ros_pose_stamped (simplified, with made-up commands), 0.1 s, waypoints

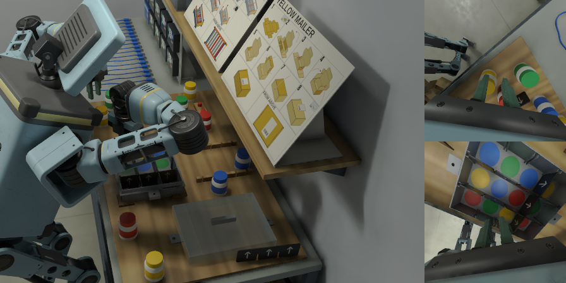R 310 -103 133, 0 0 -100, 34 -94 0, 18. L 366 240 129, 0 0 -100, 95 31 0, 28. Base. Camera -316 -1271 1208, 51 59 -62, 79 -60 8
right_pose: {position: {x: 0.3104, y: -0.1030, z: 0.1327}, orientation: {x: 0.985, y: 0.172, z: -0.001, w: 0.002}}
right_gripper: {position: 0.0177}
left_pose: {position: {x: 0.3662, y: 0.2398, z: 0.1290}, orientation: {x: 0.589, y: 0.808, z: 0.000, w: 0.002}}
left_gripper: {position: 0.0282}
base: {forward: 0.0000, left: 0.0000, turn_left: 0.000}

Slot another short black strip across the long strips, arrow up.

right_pose: {position: {x: 0.3206, y: -0.1943, z: 0.1372}, orientation: {x: 0.985, y: 0.172, z: -0.001, w: 0.001}}
left_pose: {position: {x: 0.4073, y: 0.1948, z: 0.1283}, orientation: {x: 0.690, y: 0.724, z: 0.000, w: 0.001}}
base: {forward: -0.0001, left: -0.0004, turn_left: 0.001}
